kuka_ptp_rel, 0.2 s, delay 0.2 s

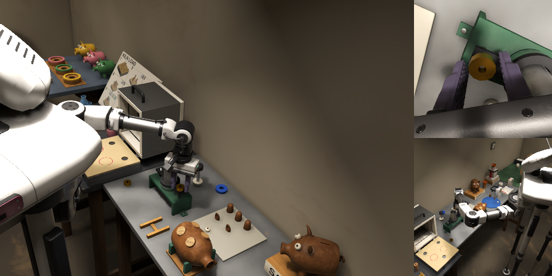R joints -47 95 93 110 -94 -86 102, 705 -65 105, -1 0 -100, -27 96 1, 38. Torso joints 642. Base. Camera -212 -686 1012, 73 42 -53, 54 -83 8

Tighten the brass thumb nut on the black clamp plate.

PTP_REL {A1 0.17, A2 1.25, A3 0.63, A4 -0.09, A5 -1.00, A6 0.79, A7 -22.39}
SET_torso({t1 -1.5})
